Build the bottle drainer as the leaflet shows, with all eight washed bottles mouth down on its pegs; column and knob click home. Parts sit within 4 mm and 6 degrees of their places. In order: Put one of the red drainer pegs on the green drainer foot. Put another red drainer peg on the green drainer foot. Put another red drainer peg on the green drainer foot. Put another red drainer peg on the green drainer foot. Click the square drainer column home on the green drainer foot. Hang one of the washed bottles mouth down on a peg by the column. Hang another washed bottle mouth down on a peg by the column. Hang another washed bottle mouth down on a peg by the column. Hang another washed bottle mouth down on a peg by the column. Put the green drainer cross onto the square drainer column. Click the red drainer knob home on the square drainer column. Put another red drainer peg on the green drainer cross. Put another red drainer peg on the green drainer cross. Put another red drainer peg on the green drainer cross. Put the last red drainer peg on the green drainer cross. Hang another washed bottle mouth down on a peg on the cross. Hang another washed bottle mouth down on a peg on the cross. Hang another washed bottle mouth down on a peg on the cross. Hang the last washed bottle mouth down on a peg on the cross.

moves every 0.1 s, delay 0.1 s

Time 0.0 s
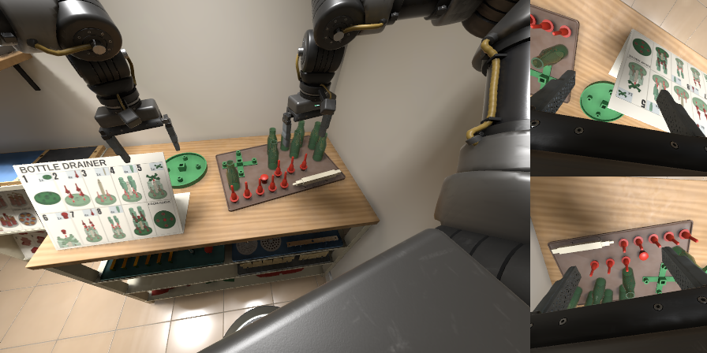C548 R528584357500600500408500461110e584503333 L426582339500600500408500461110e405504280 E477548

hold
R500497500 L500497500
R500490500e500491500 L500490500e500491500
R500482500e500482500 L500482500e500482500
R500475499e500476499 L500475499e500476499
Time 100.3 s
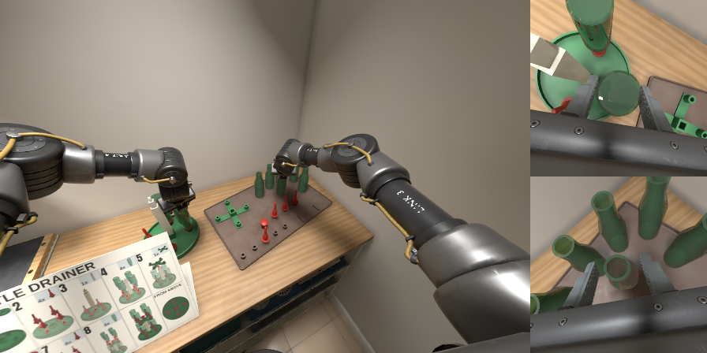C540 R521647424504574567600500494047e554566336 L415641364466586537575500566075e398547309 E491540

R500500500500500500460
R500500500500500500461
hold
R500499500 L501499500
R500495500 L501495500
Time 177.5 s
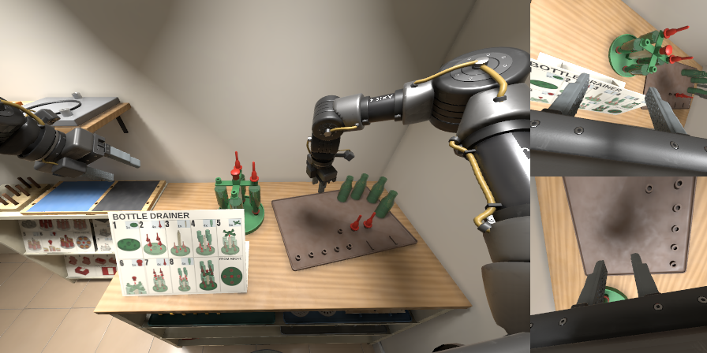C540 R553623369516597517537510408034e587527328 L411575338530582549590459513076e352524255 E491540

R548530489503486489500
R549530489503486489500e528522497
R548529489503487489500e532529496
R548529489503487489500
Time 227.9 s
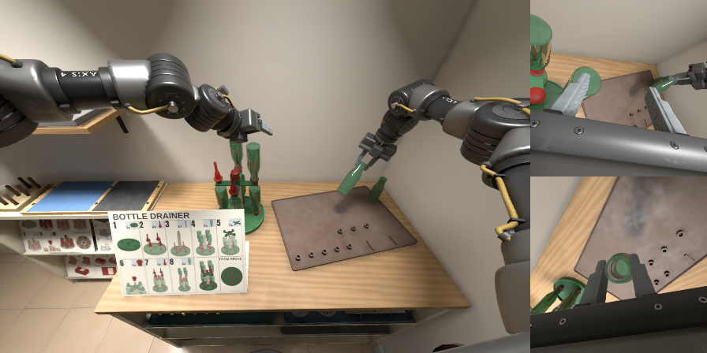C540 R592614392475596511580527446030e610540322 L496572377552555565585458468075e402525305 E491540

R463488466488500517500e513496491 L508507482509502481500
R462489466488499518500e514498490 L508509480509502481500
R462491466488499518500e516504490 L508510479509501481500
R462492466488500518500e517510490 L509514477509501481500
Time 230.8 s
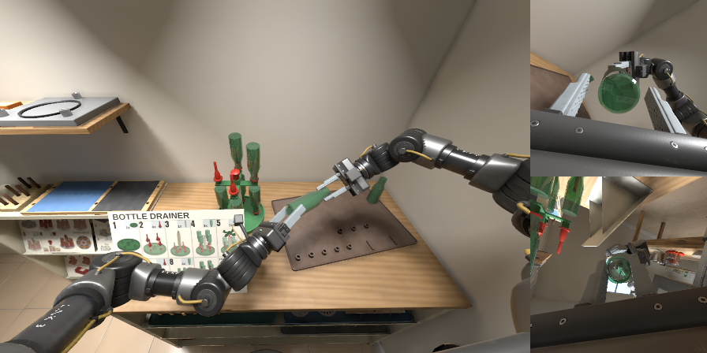C540 R543608349415545471550545426030e630563308 L523605335570482569537426444075e412618292 E491540

L504499502
hold
hold
L499500500500500500460
L499500500500500500460
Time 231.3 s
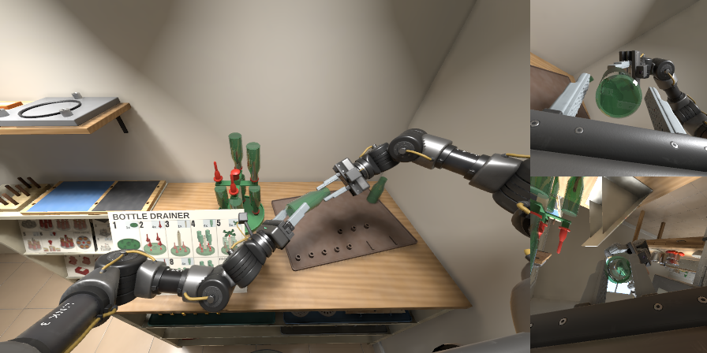C540 R543608349415545471550545426030e630563309 L524605336570482569537426444075e413618293 E491540

L500500500500500500460
L500499500500500500460
L500499500500500500460
L500500500500500500490
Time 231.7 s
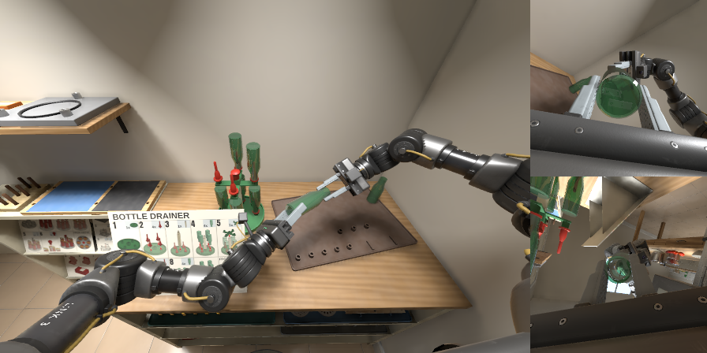C540 R543608349415545471550545426030e630563309 L524605336570482569537426444049e413618293 E491540

R499500499500500500527 L500500500500500500490
L500500500500500500490
hold
hold
R500499500
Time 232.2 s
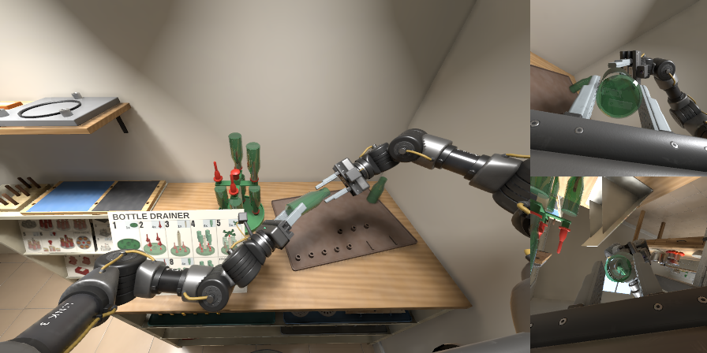C540 R543608349415545471550545426057e630563309 L524606336570483569537426444049e413618293 E491540

L500499499
R501500500 L499499499
R504500503 L496498497e498498501
R510500507 L493495496
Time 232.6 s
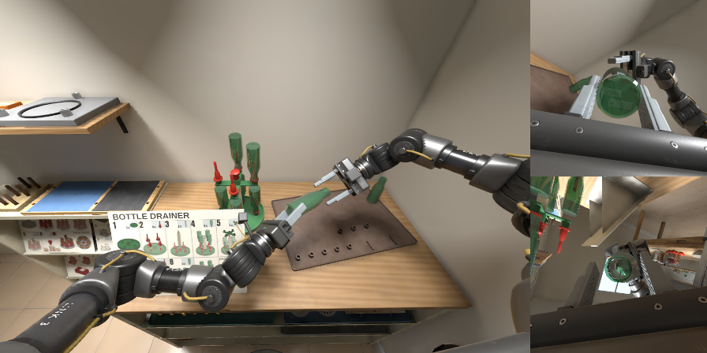C540 R544608349415545471550545426057e630563309 L523605335570483569537426444049e412618293 E491540

R519498513501500499500 L489485496
R528498518503500496500 L486474498
R533496521506500492500 L485461503500500500500
R536496522508499488500 L485452507500500501500e485463520
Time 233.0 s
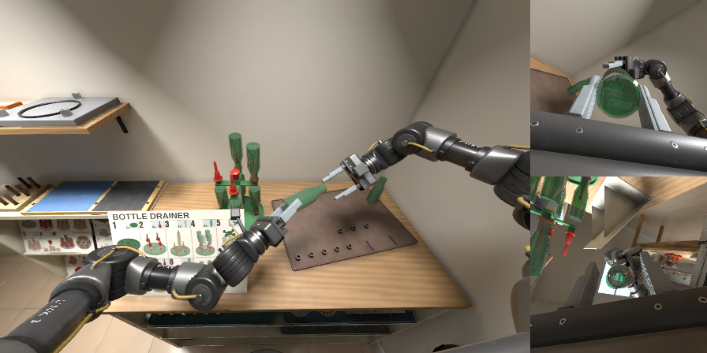C540 R554607356418550473552546428057e628557311 L518596335570483570537426444049e407613295 E491540

R539496524510499485500 L483447512499500502500e480448525
R540499525511500483500 L481447516498500503500e474435524
R540502524512500482500 L478450520497501505500e467421519
R541503524512500481500 L475452522497501506500e460402511
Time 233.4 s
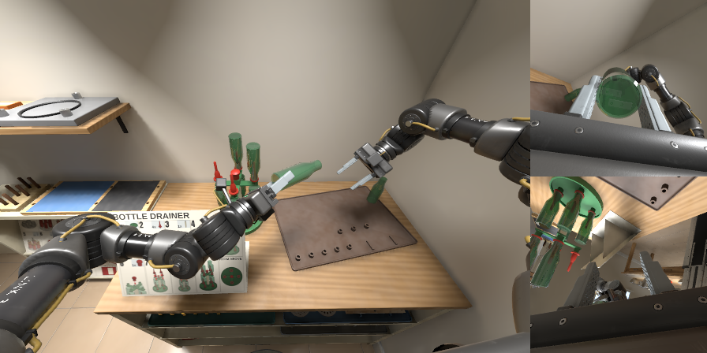C540 R571607366431570482562544434057e623544314 L511575341571488570541426446049e397587305 E491540

R542505524512500481500 L472458525495501509500
R543506524512500481500 L468462528494500511500
R543508524512500482500 L465467531492500513500
R543509524512500482500 L464474531490500515500
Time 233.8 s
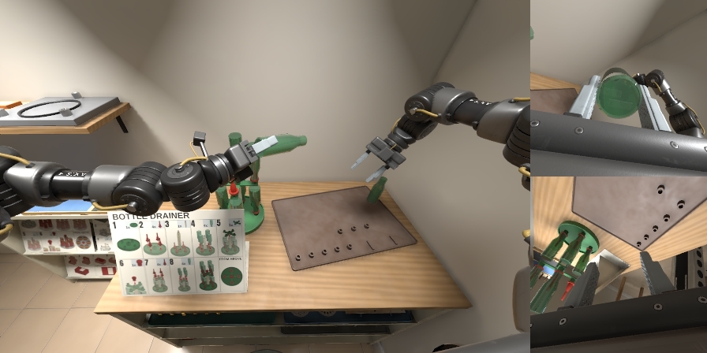C540 R588609376451587495572537441057e619537316 L498559352572504569551429451049e383544301 E491540

R542511525512500482500 L465480530489500517500
R542512526512500482500 L466485529489500518500e497445477
R541513525512500482500 L469491527489500517500e504457483
R540515525512500482500e502508501 L470494525490500517500
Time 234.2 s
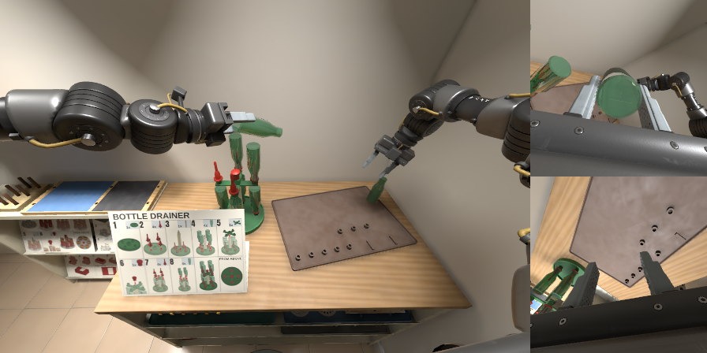C540 R605614386473596510580528447057e617537317 L484553365568532566567437461049e381521291 E491540

R540517524512500482500e505515500 L472497522490501518500
R540519524512500481500e506516499 L474498521490501518500
R539522523513500482500 L476502519489501518500
R536525522513500482500 L477503518490501518500
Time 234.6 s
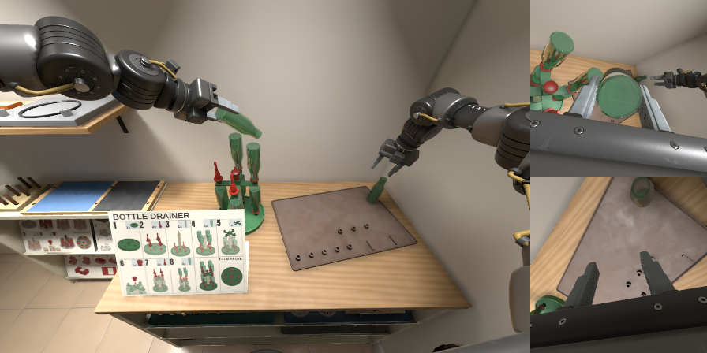C540 R621621396497597526586515451057e619542317 L473552373558558558581451469049e388510289 E491540

R532528519512501483500 L478504516490500517500
R528531517512501483500 L478506515490500517500
R522532515510500486500e505526499 L479508514490501518500
R516530513508500489500 L480509513490501518500
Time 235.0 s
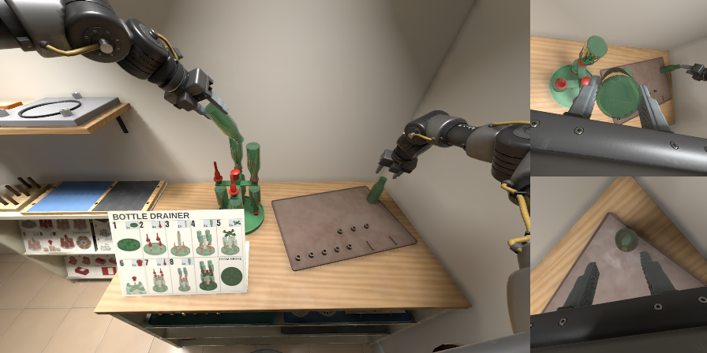C540 R633633403519590540588503452057e621551317 L464555380541578547591468474049e402503292 E491540

R510523510 L481511512490501518500
R505514507503500497500 L482513510490501518500
R501506503 L484516509490501517500
R500502500 L486517507491501516500
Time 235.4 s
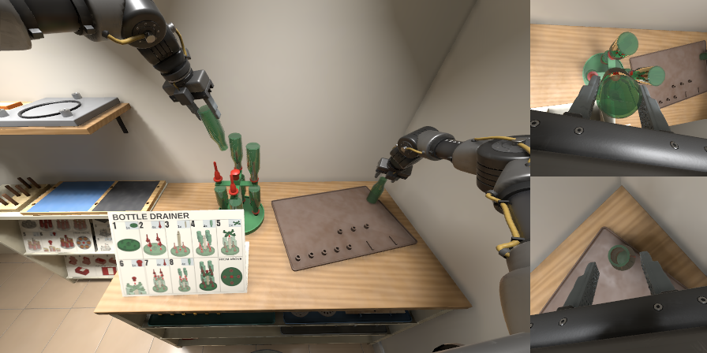C540 R636640406524587544588500452057e620557318 L456560384521592533596487476049e423501297 E491540

L490519504493501513500
L493519503495500510500
L496517502498500506500e514514509
L498513500
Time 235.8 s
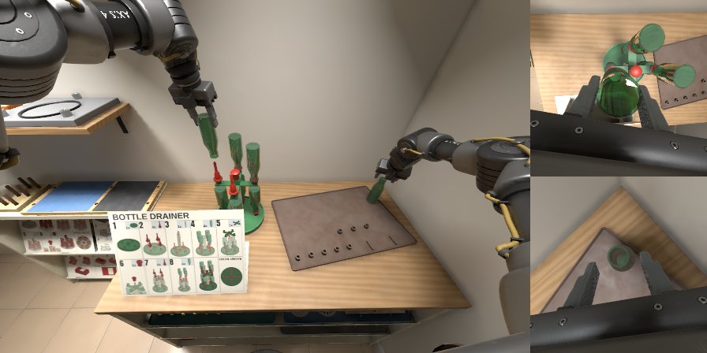C540 R636640406524587544588500452057e620557318 L453568386507596526597500475049e435507302 E491540

hold
L499502499
hold
hold
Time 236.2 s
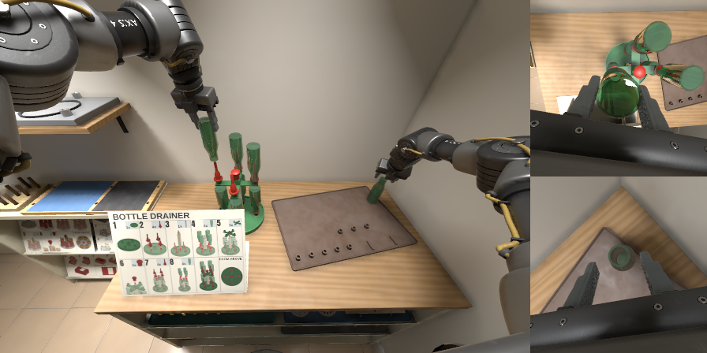C540 R636640406524587544588500452057e620557318 L453569386507596526597500475049e435508302 E491540

hold
hold
R500503501 L499501499499500500500
R502507503 L499505499
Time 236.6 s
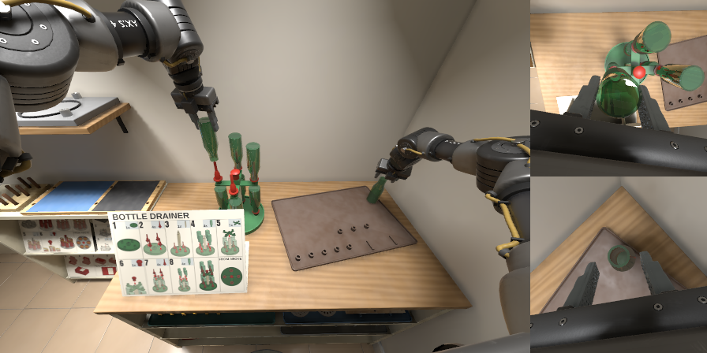C540 R636640406524587544587500452057e620557318 L453569386507596526597500475049e435508302 E491540

R504513506 L500512500
R506516508 L500519501e494512508
R504515508 L500523500e491514509
R503510505 L499525500499500500500e491511506
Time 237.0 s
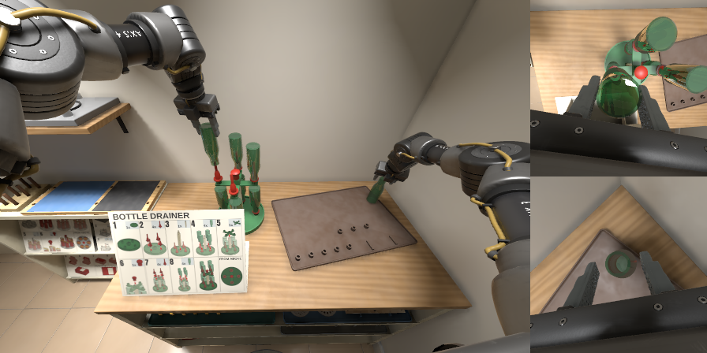C541 R638647409524587544588500452057e615562321 L453578386507597525597500475049e433512305 E491540

R501504503 L499525499e491509504
R501500500500500499500 L499525498
L500523498
L500521499
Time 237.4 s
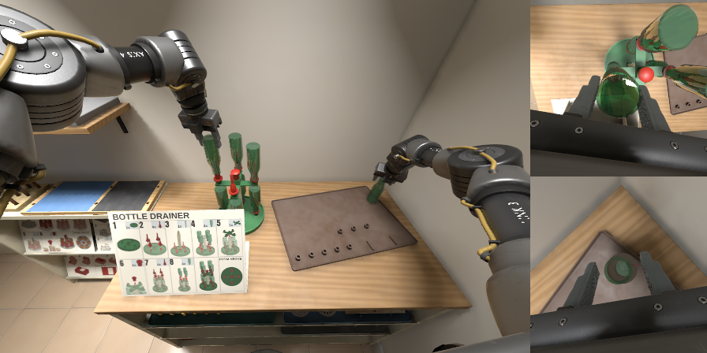C540 R638647410524587544588500452057e614564322 L453587386506597524597500475049e429516307 E491540

L500515500
L500509500
L500503499
hold
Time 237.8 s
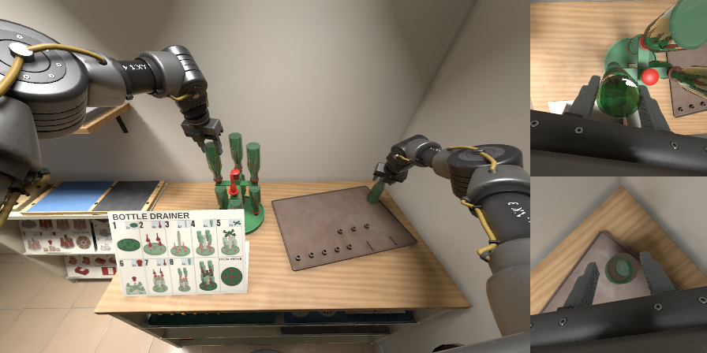C541 R638648410524587544588500452057e614564322 L453592386506597524597500475049e428518308 E491540

hold
R500500499500500500460 L500500500500500500527
R500500500500500500460 L500500500
R500500500500500500460
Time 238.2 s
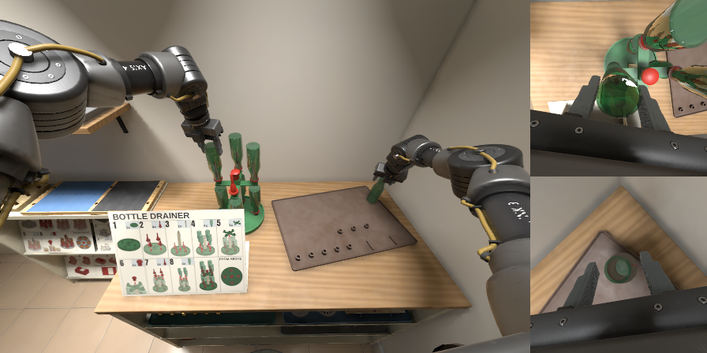C540 R638647410524587544588500452048e614564322 L453592386506597524597500475049e428518308 E491540

R500500500500500500460
R500499499500500500466
hold
hold
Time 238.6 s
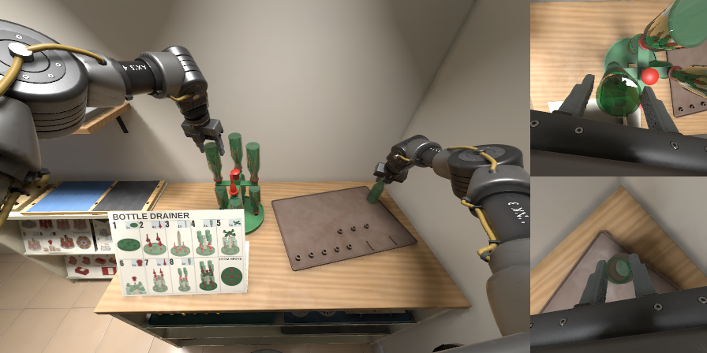C540 R638647409524587544588500452030e614564322 L453592386506597524597500475076e428518308 E491540

hold
hold
R499495500 L499495500
R499489500 L500489499
R498478499499500501500 L501478499
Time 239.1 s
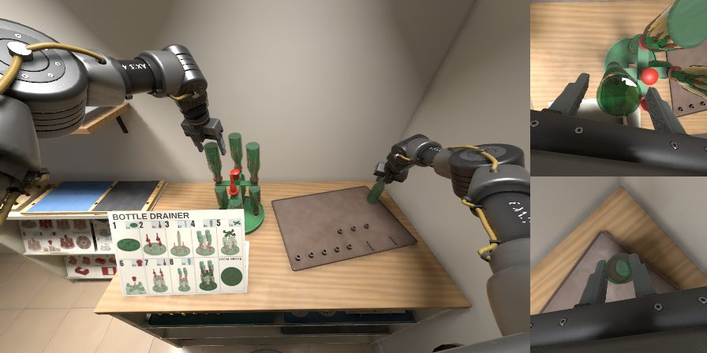C541 R638645409524587543588500452030e614562321 L453589386506597524597500475076e428517307 E491540

R496469496498500503500 L502469497501500498500
R490462492496500507500 L506465493503500495500
R483460488494500510500 L511467488505499492500
R473461484491500513500 L518477482507499488500
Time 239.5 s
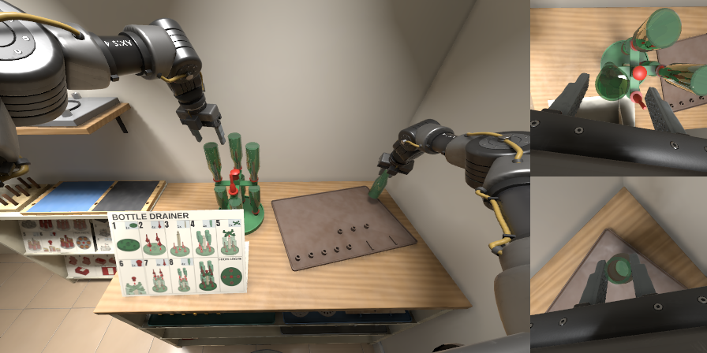C540 R633630406515592538587506452030e616553320 L457576383514595530597493476076e424510303 E491540

R466465479489500515500 L524488478509499485500
R461471476489500516500 L527500475510499483500
R458475474489500517500 L530508473511499482500
R457479472488500518500 L531513472511499481500
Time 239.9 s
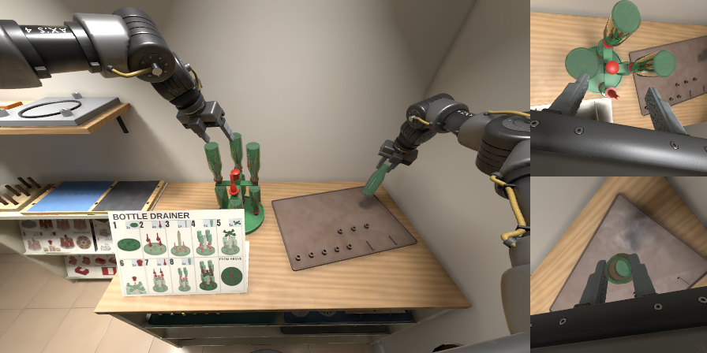C540 R620620398496597525585516450030e616544319 L467575374531585541594477475076e403512299 E491540

R456481472488500518500 L532515472511500481500
R454484471488500517500e501489497 L530518473510500481500
R453486471488500517500e503487495 L529520474510500481500
R453488470488500517500e505489494 L527520474510499481500
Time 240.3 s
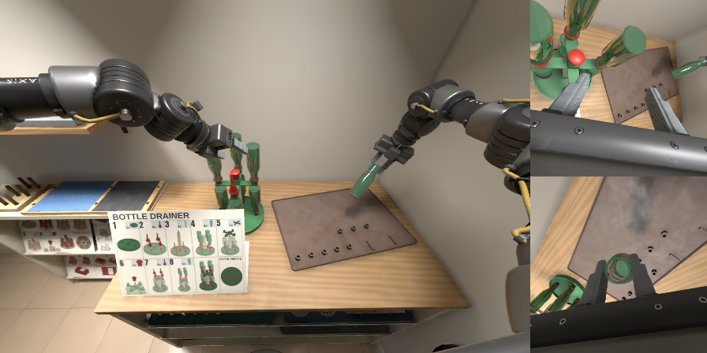C540 R601613386473596509580528446030e616540318 L479582363551567553586458471076e389525298 E491540

R453489469488500518500e507496494 L527520473511499482500
R453490469488500518500e509499493 L527520473511499482500
R453491469488500518500e510503493 L528520473511500482500
R453492469488499518500 L527519474511500481500
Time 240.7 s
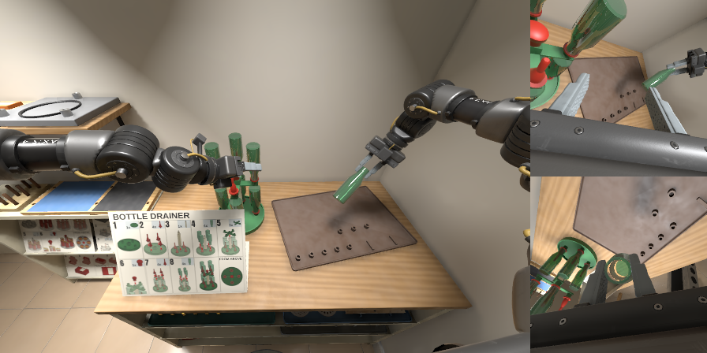C540 R582609374451587495572537441030e620539315 L490590352565543563574442465076e383545301 E491540

R453493469488499518500 L526520474511500481500
R453495470488500518500 L525519474511499482500e505601494
R453496470488500518500 L525520473511499482500
R455498470488500518500 L526518472511499482500
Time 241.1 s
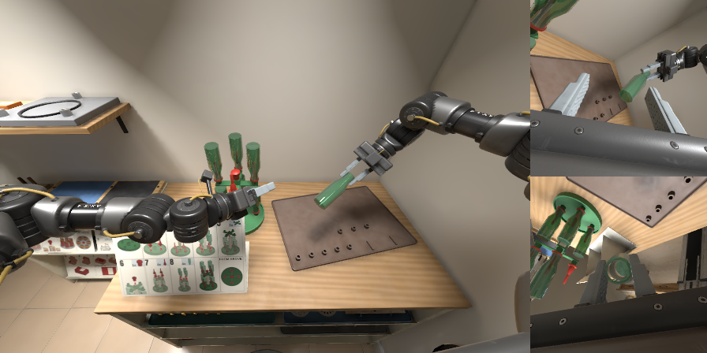C540 R563606362431570482562543434030e626547312 L501598341572517568557431456076e385583299 E491540

R457499470488500518500 L524517473511499482500
R461501473489500516500 L522515475511498483500
R467503477491500514500 L519513479510498485500
R475504484493500510500 L515509483508498489500
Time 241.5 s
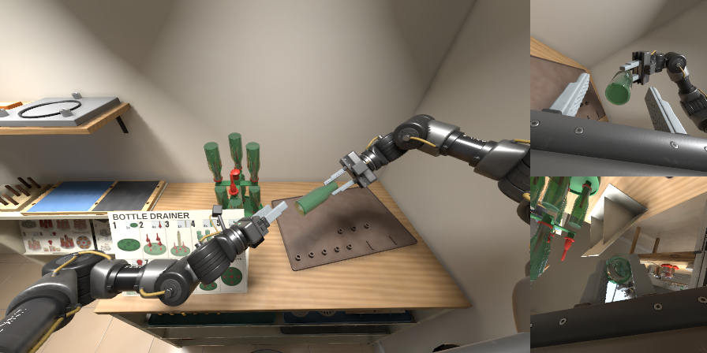C540 R547607352418551473552545428030e629560310 L510604331571491570542426448076e397619286 E491540

R485503490496500507500 L509505490506499493500
R492501495498500504500 L504502495
L501501498
hold
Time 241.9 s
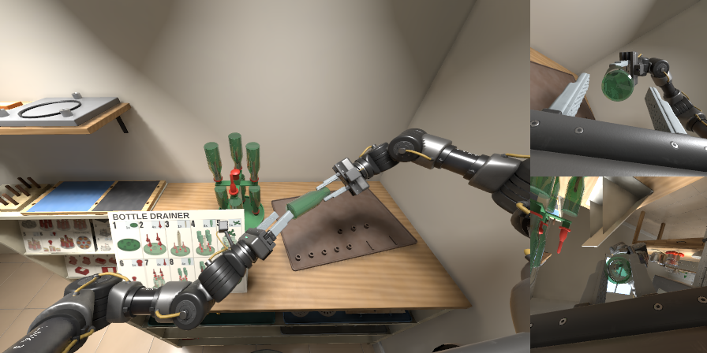C540 R543608349415545471550546426030e630564309 L512605329570483570538426444076e401625281 E491540

R500500500
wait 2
L501500500
hold
L501500499
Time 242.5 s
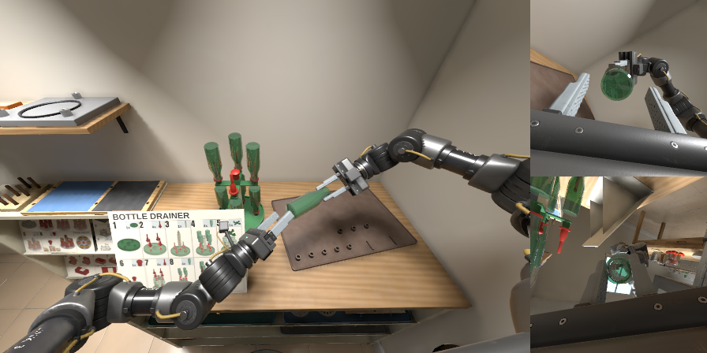C540 R543608349415545471550546426030e630564309 L513605328570483570538426444076e402625281 E491540

hold
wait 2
L503500502
L506500504500500499500
L512499508e511497509
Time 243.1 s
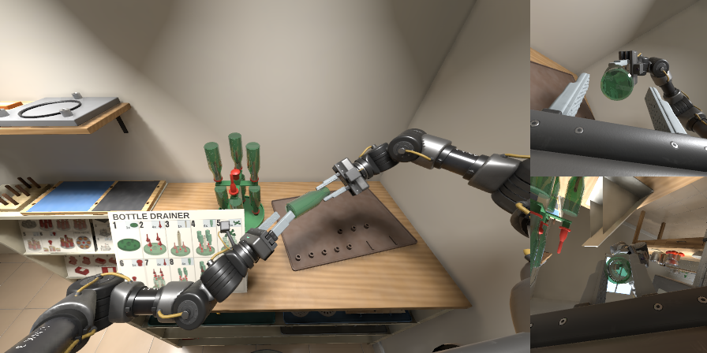C540 R543608349415545471550546426030e630564309 L514606329570483570538426444076e403625282 E491540

L516499511
L519499514
L519500513
L514500509
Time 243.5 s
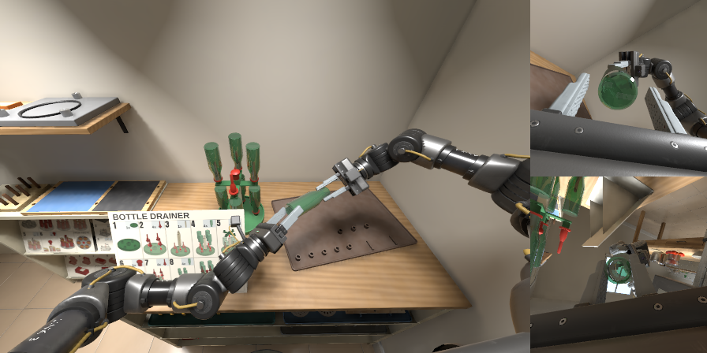C540 R543608349415545471550546426030e630564309 L521605334570483569537426444076e410624286 E491540

L508500506
L503499502
L501499500
hold
